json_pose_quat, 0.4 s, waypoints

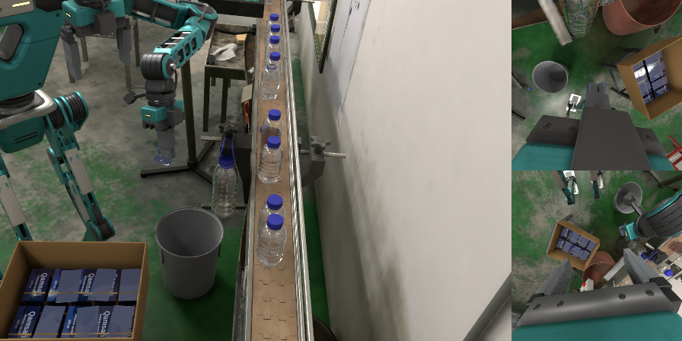R 404 67 1073, 0 0 -100, 0 100 0, 94. L 429 199 807, 30 -10 -95, 20 -96 17, 2. Camera 1184 -328 1535, -51 57 -64, 69 72 10
{"right": {"position": [0.404, 0.067, 1.073], "rotation": [0.000, 0.000, 1.000, 0.000], "gripper": 0.094}, "left": {"position": [0.429, 0.199, 0.807], "rotation": [0.068, 0.981, 0.114, 0.144], "gripper": 0.002}}

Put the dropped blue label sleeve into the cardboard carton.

{"left": {"position": [0.455, 0.104, 0.787], "rotation": [0.098, 0.983, 0.047, 0.150], "gripper": 0.003}}
